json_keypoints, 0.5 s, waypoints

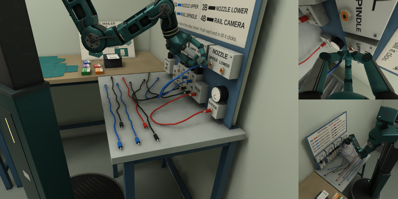R 354 -448 233, 32 -76 -56, -15 -62 77, 0, tips 0 -11 151, 0 0 145, -10 6 151. Base. Camera -360 -697 444, 73 50 -46, 57 -82 2
{"arm": {"points": [315.4, -356.4, 300.2, 355.6, -441.9, 225.6, 352.5, -454.4, 240.9], "thumb": [0.0, -11.2, 150.6], "index": [-0.1, 0.0, 145.4], "middle": [-10.1, 5.8, 151.5]}, "base": [0.0, 0.0, 0.000]}

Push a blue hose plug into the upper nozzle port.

{"arm": {"points": [327.8, -366.0, 301.1, 369.3, -445.2, 218.6, 362.9, -470.2, 249.0], "thumb": [0.0, 12.4, 135.6], "index": [-18.1, -10.0, 129.4], "middle": [21.4, -12.2, 125.5]}}
